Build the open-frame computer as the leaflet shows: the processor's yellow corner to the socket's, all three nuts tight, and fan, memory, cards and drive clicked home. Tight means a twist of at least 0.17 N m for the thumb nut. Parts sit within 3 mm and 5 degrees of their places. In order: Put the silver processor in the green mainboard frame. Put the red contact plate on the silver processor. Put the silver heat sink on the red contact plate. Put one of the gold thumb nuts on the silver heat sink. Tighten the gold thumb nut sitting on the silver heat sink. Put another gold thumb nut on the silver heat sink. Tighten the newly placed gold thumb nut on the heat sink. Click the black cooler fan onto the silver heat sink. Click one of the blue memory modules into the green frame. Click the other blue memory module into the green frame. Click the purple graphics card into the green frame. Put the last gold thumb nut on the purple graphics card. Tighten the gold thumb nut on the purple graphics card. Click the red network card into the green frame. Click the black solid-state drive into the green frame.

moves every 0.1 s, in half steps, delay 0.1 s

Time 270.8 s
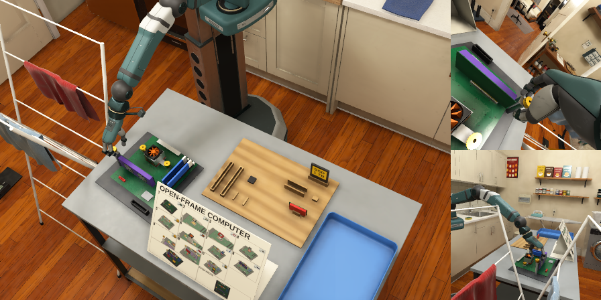C555 R361855504499600500439500421039t516522624i524572625m507580627e425764592

R463502531502506499500m499490498
R461502515501506498500m499489498
R462502496i498492499
R473502472i499492499m501500500
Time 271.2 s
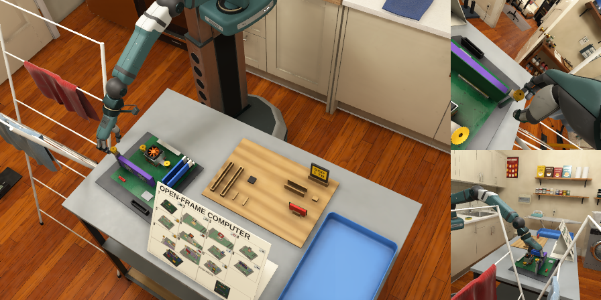C555 R354855507500600500436500423035t515521624i524573626m506570625e421768593

R486500460500498500500i500498500m500502501
R505500459500496500500
R518500468498494501500i500502500
R528500475498494501500t503503500i500501500m500501500
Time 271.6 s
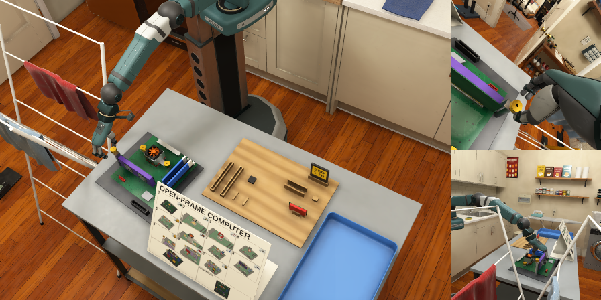C555 R353856500500600501438501422040t510516624i524572625m506572626e421777590

R532500482t507506500
R530500497500496500500t507509500
R527500515t504508499
R525498528t500502500
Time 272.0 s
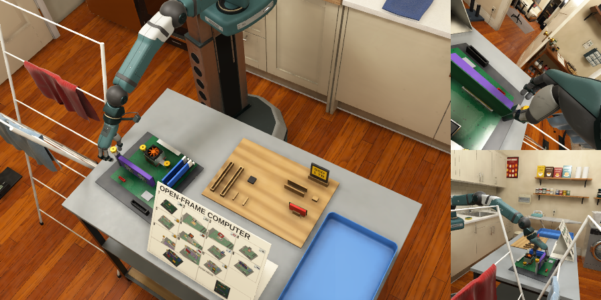C555 R360856500500600501440500420034t517523624i524572625m506572626e424771590

R520498532t499499500
R503500532500504500500
R484500532500506500500
R470500534500506500500m500494499
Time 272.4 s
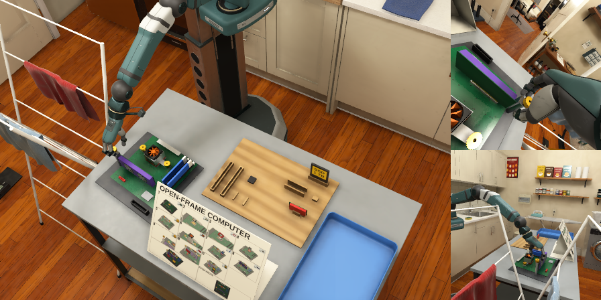C555 R361855504499600500439500421039t516522624i524572625m507580627e425764592

R463502531502506499500m499490498
R461502515501506498500m499489497
R462502496i498492499m499493498
R473502472i498492499m500500499
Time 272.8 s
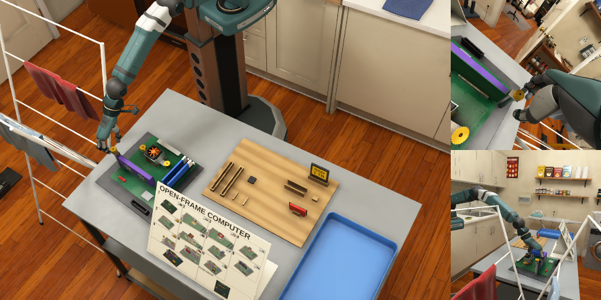C555 R353856506500600501436501423034t516522624i524572625m506569624e421768593

R486502460500498500500i500498500m500503501
R505500459500496500500
R518498468498494501500i501502500
R528498475498494501500i500501500
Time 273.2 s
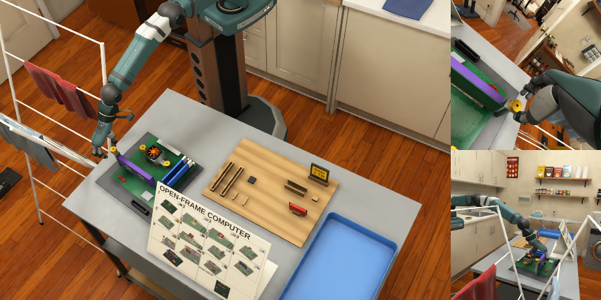C555 R353856500500600501438501422041t510516625i524572625m506572625e421777590

R534500482t506506500
R530500497498496501500t507509499
R527500515t504507499
R522498527t500501500
